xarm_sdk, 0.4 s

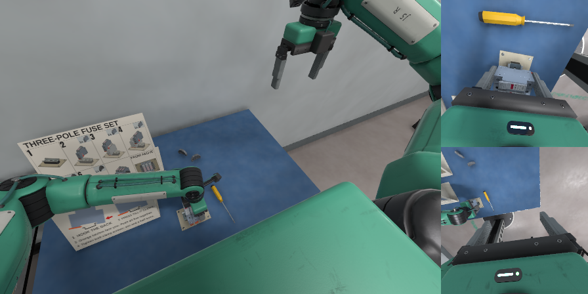R 437 -380 489, 0 0 -100, 0 -100 0, 110. L 390 -54 52, 0 -1 -100, -100 -2 0, 78. Base. Camera 127 -34 723, 58 -25 -77, -40 -92 0
right.set_servo_cartesian([437.2, -379.9, 488.8, -179.9, 0.1, 0.0])
right.set_gripper_position(850)
left.set_servo_cartesian([390.1, -54.4, 51.8, -179.8, -0.3, -89.1])
left.set_gripper_position(602)
base.move(0.0, 0.0, 0.0)

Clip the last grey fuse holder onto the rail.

right.set_servo_cartesian([436.2, -379.3, 489.0, -180.0, 0.1, 0.0])
left.set_servo_cartesian([388.9, -54.4, 52.1, -179.8, -0.2, -89.1])
left.set_gripper_position(717)
base.move(0.1, 0.0, 0.0)
